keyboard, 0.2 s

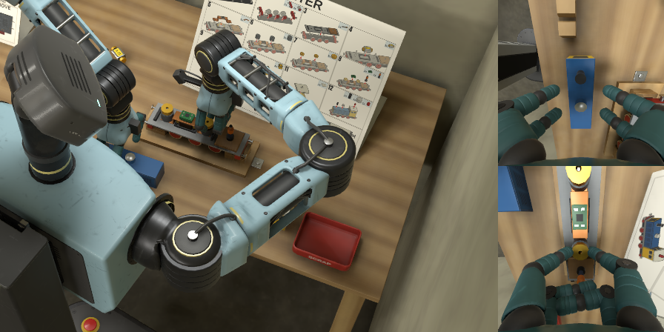R 11 1367 973, 0 100 0, 36 0 93, 18, tips 19 -18 131, 19 16 132, -19 -19 81, -19 12 105. L -181 1397 917, 0 100 0, 36 0 93, 54, tips 19 35 118, 19 -35 118, -19 -35 118, -19 35 118. Base. Camera 1459, 5 84 54, 100 -6 0

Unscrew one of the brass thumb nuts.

R> a1 w8 q24 x15
